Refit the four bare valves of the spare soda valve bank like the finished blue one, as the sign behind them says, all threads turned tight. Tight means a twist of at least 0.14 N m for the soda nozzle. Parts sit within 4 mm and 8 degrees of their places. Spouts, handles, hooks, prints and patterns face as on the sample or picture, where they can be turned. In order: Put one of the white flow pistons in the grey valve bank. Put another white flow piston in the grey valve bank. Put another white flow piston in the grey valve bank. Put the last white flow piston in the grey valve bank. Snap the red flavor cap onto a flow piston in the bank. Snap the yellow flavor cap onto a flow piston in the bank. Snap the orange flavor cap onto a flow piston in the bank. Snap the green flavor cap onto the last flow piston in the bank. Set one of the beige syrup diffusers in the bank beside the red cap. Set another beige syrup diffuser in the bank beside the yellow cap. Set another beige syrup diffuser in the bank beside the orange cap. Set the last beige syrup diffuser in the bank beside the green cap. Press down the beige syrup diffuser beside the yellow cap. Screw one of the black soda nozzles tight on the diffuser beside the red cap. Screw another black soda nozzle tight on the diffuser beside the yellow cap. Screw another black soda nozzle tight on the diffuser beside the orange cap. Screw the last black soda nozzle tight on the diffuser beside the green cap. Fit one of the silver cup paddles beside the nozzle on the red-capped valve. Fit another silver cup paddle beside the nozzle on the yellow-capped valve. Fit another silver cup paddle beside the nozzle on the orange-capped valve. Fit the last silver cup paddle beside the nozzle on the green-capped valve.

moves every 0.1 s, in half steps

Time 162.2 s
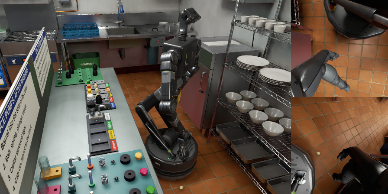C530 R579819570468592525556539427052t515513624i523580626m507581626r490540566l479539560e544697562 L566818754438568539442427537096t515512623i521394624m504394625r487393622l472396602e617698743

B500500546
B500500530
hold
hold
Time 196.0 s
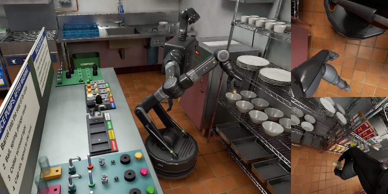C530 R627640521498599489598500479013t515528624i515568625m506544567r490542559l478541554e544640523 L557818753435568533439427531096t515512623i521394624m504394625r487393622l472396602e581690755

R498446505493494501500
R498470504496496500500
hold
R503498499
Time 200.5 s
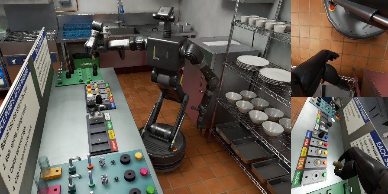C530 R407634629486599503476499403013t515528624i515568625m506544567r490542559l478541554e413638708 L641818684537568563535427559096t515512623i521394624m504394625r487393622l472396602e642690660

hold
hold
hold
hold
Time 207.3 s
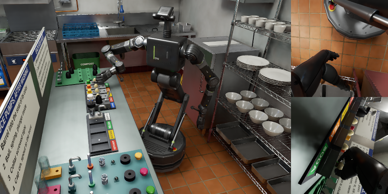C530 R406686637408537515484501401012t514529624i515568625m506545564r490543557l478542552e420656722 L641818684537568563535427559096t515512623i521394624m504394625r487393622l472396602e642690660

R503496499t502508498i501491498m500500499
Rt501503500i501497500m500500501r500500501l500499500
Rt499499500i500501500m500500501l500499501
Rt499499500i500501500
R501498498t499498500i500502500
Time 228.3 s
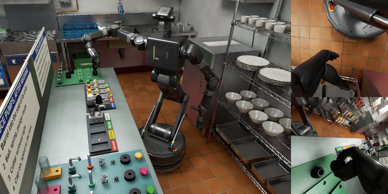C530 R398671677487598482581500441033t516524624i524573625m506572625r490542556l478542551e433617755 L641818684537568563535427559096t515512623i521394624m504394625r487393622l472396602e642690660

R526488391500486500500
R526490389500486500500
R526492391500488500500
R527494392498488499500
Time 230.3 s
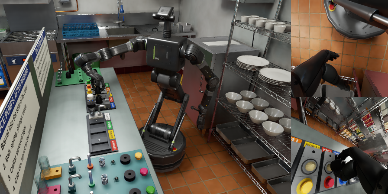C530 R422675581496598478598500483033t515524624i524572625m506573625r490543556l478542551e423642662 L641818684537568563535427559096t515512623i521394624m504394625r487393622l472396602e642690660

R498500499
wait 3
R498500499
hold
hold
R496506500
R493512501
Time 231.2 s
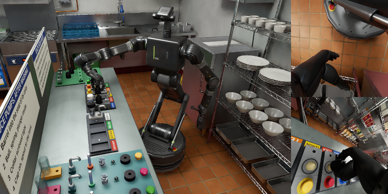C530 R421676581496598478598500483033t515524624i524572625m506573625r490543556l478542551e423642662 L641818684537568563535427559096t515512623i521394624m504394625r487393622l472396602e642690660

R493524501
R496530500
R498532499
R501526498500508500500e494510513
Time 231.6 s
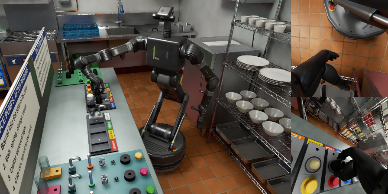C530 R421682581496598478598500482033t515524624i524572625m506573625r490543556l478542551e423644663 L641818684537568563535427559096t515512623i521394624m504394625r487393622l472396602e642690660

R501516498500544500500e478514554
R503510499502584501500
R503510499502602501500
R501510498502600501500
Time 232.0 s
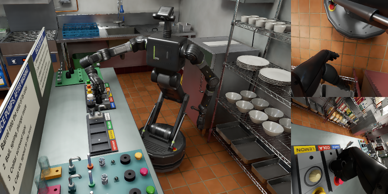C530 R421682581486597483579500438033t515524624i524572625m506572625r490543556l478542551e418647676 L642818684537568563535427559096t515512623i521394624m504394625r487393622l472396602e642690660

R502510496500596500500
R500510496500594500500
R500508496502594501500e499504506
R498508495502596501500
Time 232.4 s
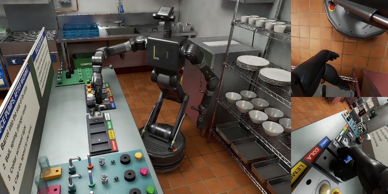C530 R422682581479598493531500405033t515524624i524572625m506572625r490543556l478542551e416647682 L641818684537568563535427559096t515512623i521394624m504394625r487393622l472396602e642690660

R498508495502600501500
R497508497501604503500
R495508496503608503500
R494508495504612502500
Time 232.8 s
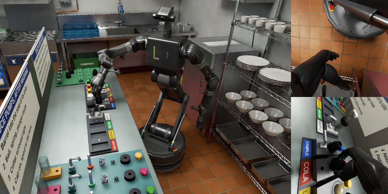C530 R422683581481598510452500412033t515524624i524572625m506572625r490543556l478542551e420649672 L641818684537568563535427559096t515512623i521394624m504394625r487393622l472396602e642690660

R494506495502614501500
R493506497502612501500t504532489i499484496e553498408
R492504499502612501500e559492410
R494506499504606502500e553460418
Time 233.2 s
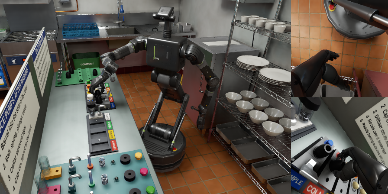C530 R422683580495598521404501473033t515523624i525571625m506571625r490543556l478542551e431649653 L641818684537568563535427559096t515512623i521394624m504394625r487393622l472396602e642690660

R494506499504600502500e545420426
R493504501502596501500e548410429
R492504503502594501500e563430434
R494502504500582500500t509533489e567454440
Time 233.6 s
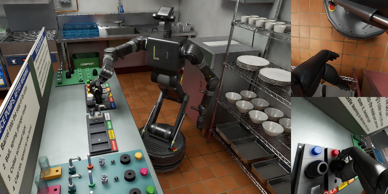C530 R421683580509597521408500540032t510523624i526570625m507572625r490543556l478542551e441633638 L641818684537568563535427559096t515512623i521394624m504394625r487393622l472396602e642690660

R496500505500550500500
Rt515534488i496489497m498483494
R501500507501506498500
Rt517534488
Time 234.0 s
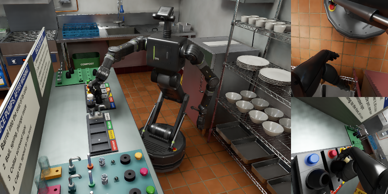C530 R421683579512598518418500557031t508523624i525567624m508572625r490543556l478542551e447630634 L641818684537568563535427559096t515512623i521394624m504394625r487393622l472396602e642690660

Rt518535487
Rt513523494i498493499m498488497
Rt503506500i499498500m499497500
Rt499499500i500501500m500501500
Rt499499500i500501500
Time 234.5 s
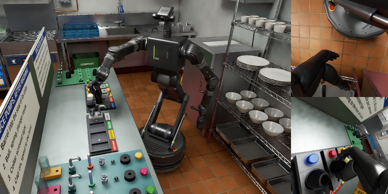C530 R421683579512598518418500558035t509521625i526569625m507573625r490543556l478542551e447630634 L641818684537568563535427559096t515512623i521394624m504394625r487393622l472396602e642690660

Rt499499499i500502499m500502499
Rt499499499i500502500m500503500
Rt501493499i499506500m500506500r500499502l500499501
Rt504494500i499508501m499504501r500500504l500500503
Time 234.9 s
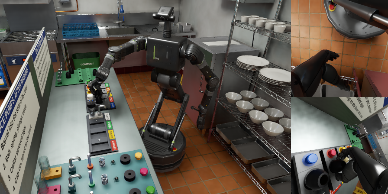C530 R421683580513597518419500559045t509516624i526574625m508578625r490543557l478541552e447631634 L641818684537568563535427559096t515512623i521394624m504394625r487393622l472396602e642690660

Rt505497501i498506501m499501501r500499504l500499504
Rt504501501i499501501m499498501
R498496499500498500500t503502500m500498500r500497504l501497504
R498484499497486501500t502502500r500498504l501498503
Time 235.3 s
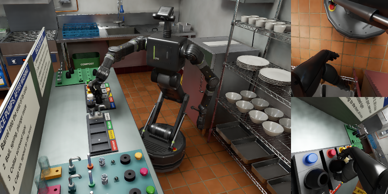C530 R421683580513597519418500558046t514516624i524577626m507577626r490540562l479539557e447631634 L641818684537568563535427559096t515512623i521394624m504394625r487393622l472396602e642690660

R498468499495474502500r500499504l501499503
R499456502492462503500e451452539
R499454506494458504500t500497500i499503500m500503500r500500502l500500501e454440543
R496464518495462502500l500500501e455440550
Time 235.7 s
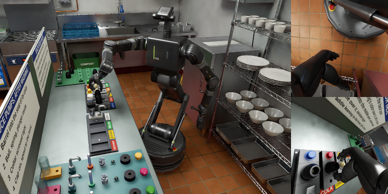C530 R421674581505599516406499534048t515516624i524579626m507579626r490540566l479539559e438622642 L641818684537568563535427559096t515512623i521394624m504394625r487393622l472396602e642690660

R492478532496466500500e452454557
R484484550496466498500e444466575 Le498500499
R479494570498464499500e436482592
R476494586496464500500e433486612
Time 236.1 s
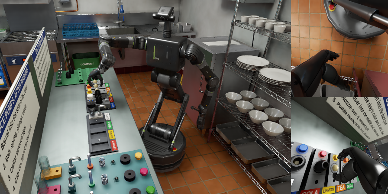C530 R418672593501599514400500509051t514514624i523580626m507580626r490540566l479539560e426615657 L641818684537568563535427559096t515512623i521394624m504394625r487393622l472396602e642691660

R475494598496462500500e438488626
R474494605496462498500
R475496603497462497500
R475498603497462497500
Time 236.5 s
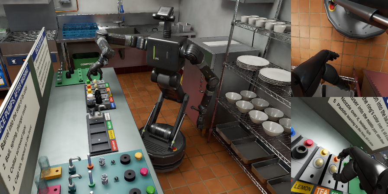C530 R412670614498599511402500481051t514514624i523580626m507580626r490540566l479539560e415614685 L641818684537568563535427559096t515512623i521394624m504394625r487393622l472396602e642690660

R475500603498462499500
R473502602496462498500
R473502602496464498500
R472502604497464497500
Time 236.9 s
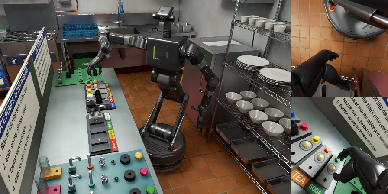C530 R407671636496600507411500455051t514514624i523580626m507580626r490540566l479539560e414621718 L641818684537568563535427559096t515512623i521394624m504394625r487393622l472396602e642690660

R473502602497462497500
R473504602497462497500
R473504602497462497500
R473504602497462497500
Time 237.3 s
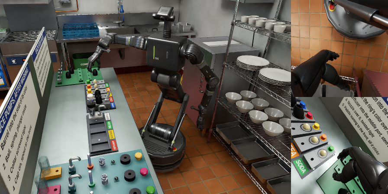C530 R402671658497600504426500433051t514514624i523580626m507580626r490540566l479539560e426632748 L641818684537568563535427559096t515512623i521394624m504394625r487393622l472396602e642690660

R473506602497462497500e589558598
R473510602497462497500
R475514598497462497500
R477516589499462497500
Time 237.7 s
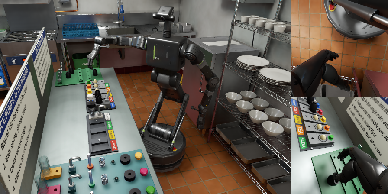C530 R396674680499600500447500415051t514514624i523580626m507580626r490540566l479539560e444642765 L641818684537568563535427559096t515512623i521394624m504394625r487393622l472396602e642690660

R479518574499462497500e545526527
R486524546499468497500e526520514
R493526525501476498500e515514507
R499516508
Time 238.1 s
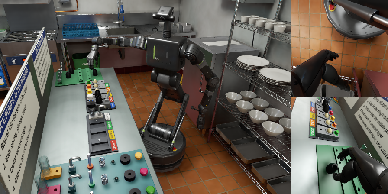C530 R394679689500600500465500406051t514514624i523580626m507580626r490540566l479539560e450646768 L641818684537568563535427559096t515512623i521394624m504394625r487393622l472396602e642690660

hold
R502500496500500500500
hold
R499498497
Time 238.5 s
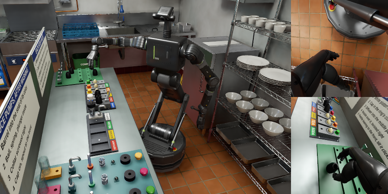C530 R394679689500600500465500406051t514514624i523580626m507580626r490540566l479539560e450646768 L641818684537568563535427559096t515512623i521394624m504394625r487393622l472396602e642690660

R499506497
R502530496
R502550496
R501550498
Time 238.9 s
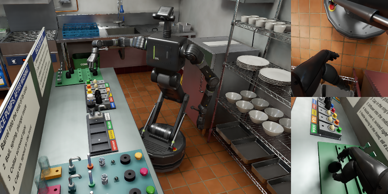C530 R394686689500600500465500406051t514514624i523580626m507580626r490540566l479539560e451647768 L641818684537568563535427559096t515512623i521394624m504394625r487393622l472396602e642690660

R501540498
R501522498
Re504508500
hold
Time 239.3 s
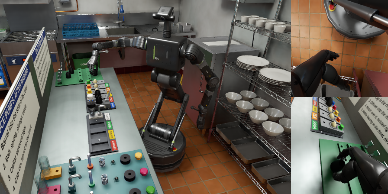C530 R394691689500600500465500406051t514514624i523580626m507580626r490540566l479539560e451647769 L641818684537568563535427559096t515512623i521394624m504394625r487393622l472396602e642690660

Rt501505500i500496500m500496500
Rt501510500i500490500m500490500
Rt500512500i500488500m500488500
Rt500504499i500497499m499498499
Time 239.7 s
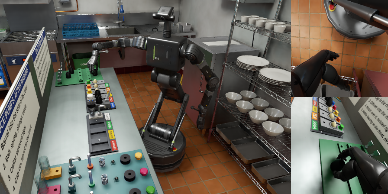C530 R394691689500600500465500406036t515520625i524572626m507571626r490540566l479539560e452648769 L641818684537568563535427559096t515512623i521394624m504394625r487393622l472396602e642690660

Rt501515496i499494498m499495497r500501498l500501498
Rt503527492i499489497m499490496r500500497l501500497
R502494496t503531490i499485496m500486495r500500497l501500497
R502482496500496500500t503529491i499484496r500500497l501501497
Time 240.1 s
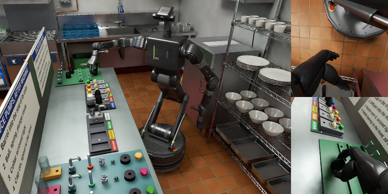C530 R394690689500600500465500406033t515524624i524572625m506572625r490540563l479539557e452648769 L641818684537568563535427559096t515512623i521394624m504394625r487393622l472396602e642690660

R501468492500492500500t502525493i498485497m500487496r500500497l501500497
R504454477500482500500t501521494i498487497m500489497r500500497l500500498
R508448458502474501500i498488497r500500497l500500498
R515450432502470501500l500500498e452484469
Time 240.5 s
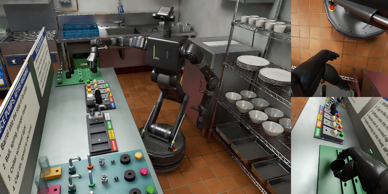C530 R395681684500600500479500402034t515523624i524572625m507571625r490540559l479540553e447645766 L641818684537568563535427559096t515512623i521394624m504394625r487393622l472396602e642690660

R521458415500470500500m499490497r500501497l500501498e444480459
R524464403500472500500e440472453
R525470397500472500500e436466442
R526478395501470498500t502521494r499501499l500501499
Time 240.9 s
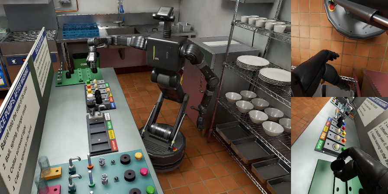C530 R400674664500600501501501400034t515523624i523572625m506571625r490541557l479540552e434639756 L641818684537568563535427559096t515512623i521394624m504394625r487393622l472396602e642690660

R527480393498470499500
R526486395498472499500t502522494i499487497m500489497r500501499l500501499
R526488395500470500500t502525492i499485496m500488496r500502499
R527490393500470500500t503529491i498484496m500486496
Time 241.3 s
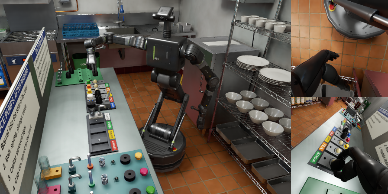C530 R405671642500600501523501403033t515523624i524572625m506571625r490543556l478542551e421629739 L641818684537568563535427559096t515512623i521394624m504394625r487393622l472396602e642690660

R525492393499470502500t503531490i498483496m500485495
R526496395499472502500e469458400
R527498393498472499500e475462396
R525498393498472499500e483466389
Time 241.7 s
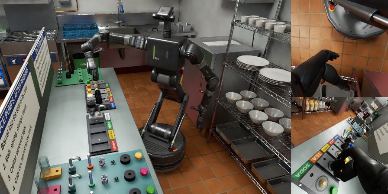C530 R411671620500600500543500410033t515523624i524572625m506571625r490543556l478542551e414620718 L641818684537568563535427559096t515512623i521394624m504394625r487393622l472396602e642690660

R526502395498470499500e489482389
R523506405499470502500e496494397
R519512421499472502500e502498409
R512520449500480500500
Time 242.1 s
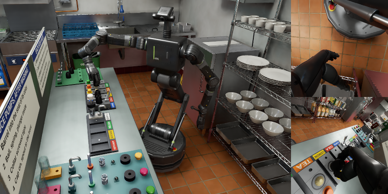C530 R415673601500600500561500420033t515523624i524572625m506571625r490543556l478542551e413618695 L641818684537568563535427559096t515512623i521394624m504394625r487393622l472396602e642690660

R506522472500486500500
R501514489t503530490m500486495
R500504496t502522494i498488497m500490497
Rt502521494
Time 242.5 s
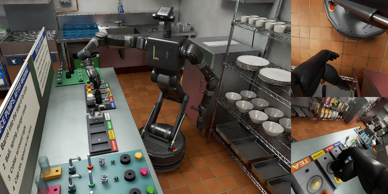C530 R416675599500600500564500423033t515523624i524572625m507571625r490543556l478542551e413619690 L641818684537568563535427559096t515512623i521394624m504394625r487393622l472396602e642690660

hold
hold
R496506498
R496514498
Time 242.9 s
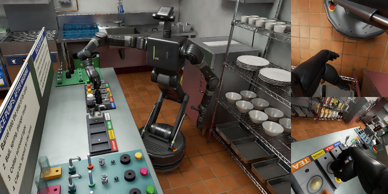C530 R415676599500600500564500423033t516523624i523572625m507571625r490543556l478542551e413619690 L641818684537568563535427559096t515512623i521394624m504394625r487393622l472396602e642690660

R496524498
R496530498
R498530499
R501524498500510500500
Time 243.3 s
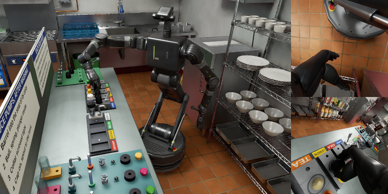C530 R415682599500600500563500423033t516523624i523572625m507571625r490543556l478542551e413622690 L641818684537568563535427559096t515512623i521394624m504394625r487393622l472396602e642690660

R500514500500540500500
R499506502500570500500t501524493i498486496m500489496e500472544
R499506502502578501500t502528491i498484496m499487496
R497506501502572501500t503530490i498483496m499486495e506450525
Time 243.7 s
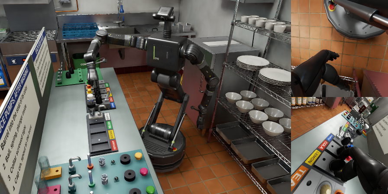C530 R415683599500600500523500403033t515524624i523572625m506571625r490543556l478542551e413617696 L641818684537568563535427559096t515512623i521394624m504394625r487393622l472396602e642691660

R497506501500564500500
R499506502500562500500e506470507
R500506500500564500500i498482495e501496503
R500506500502566501500e497514503
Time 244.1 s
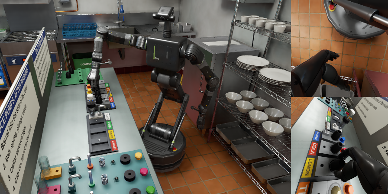C530 R416683600500600500478500402033t515524624i523572625m506571625r490543556l478542551e414611698 L641818684537568563535427559096t515512623i521394624m504394625r487393622l472396602e642691660

R500506500502566501500e494530493
R498506499502576501500e496528480
R497504501500592500500
R500504500502606501500
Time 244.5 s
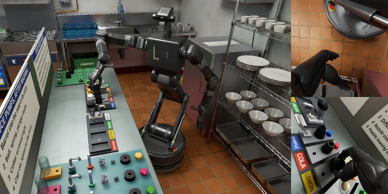C530 R416683600501600500428500431033t515524624i523572625m506571625r490543556l478542551e413616693 L641818684537568563535427559096t515512623i521394624m504394625r487393622l472396602e642691660

R500504500502610501500
R498504499501612503500e524488403
R498502499501612503500
R499502497502614501500e539492401
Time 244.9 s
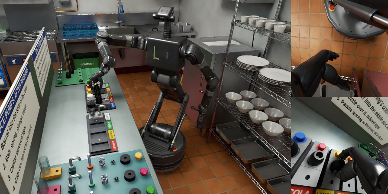C530 R416683599501600499400501503033t515523624i523572625m506570625r490543556l478542551e418614674 L641818684537568563535427559096t515512623i521394624m504394625r487393622l472396602e642690660

R499502497502612501500
R499500497504612502500
R498500499504612502500e541510424
R498500499502612501500e545496430
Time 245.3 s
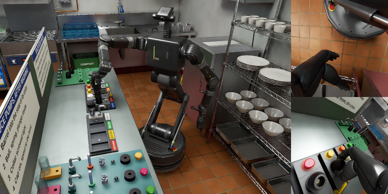C530 R416683599500600500433500574033t512523624i524571625m506571625r490543556l478542551e426616657 L641818684537568563535427559096t515512623i521394624m504394625r487393622l472396602e642690660

R498498499502610501500t505528491i498485496m500488496e543506438
R501498498502586501500t508531490i498484496m500486495
R502498501500546500500t512531490m499484495
R504498502t517530490m498483494
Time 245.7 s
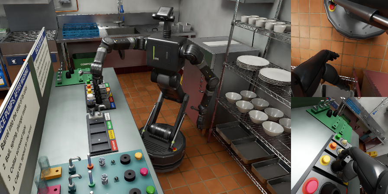C530 R415683599500600500476500597032t504524623i525569625m508573625r490543556l478542551e432618648 L641818684537568563535427559096t515512623i521394624m504394625r487393622l472396602e642690660

Rt519531490i496486496m498482494
Rt520531490
Rt511516497i498493498m498491497
Rt499500500i500499500m499500500
Rt499499500i500501500m500501500
